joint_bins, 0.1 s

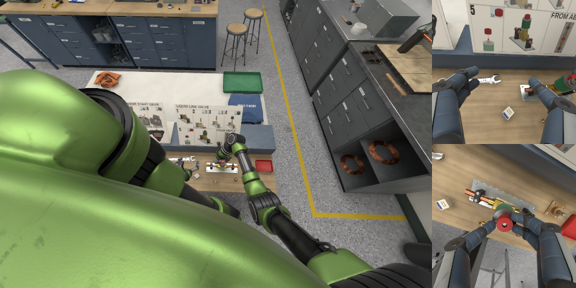R joints -42 19 64 38 -93 75, 394 148 930, 0 -1 -100, 82 -57 1, 26, tips 0 -22 144, 12 21 146, -12 20 146. L joints 93 -40 110 55 -104 -6, 273 318 982, 76 30 -58, 36 -93 0, 85, tips 0 52 146, 12 -50 147, -12 -50 147. Torso joints 832. Base. Head 29 63. Camera 88 31 1817, 40 22 -89, 48 -88 0

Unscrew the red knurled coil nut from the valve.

126 120 139 123 154 165 53 128 128 128 128 129 128 128 129 128 128 128 128 128 128 128 172 128 128 128 128 128 128 128 128 128 128 128 128 128 128 128
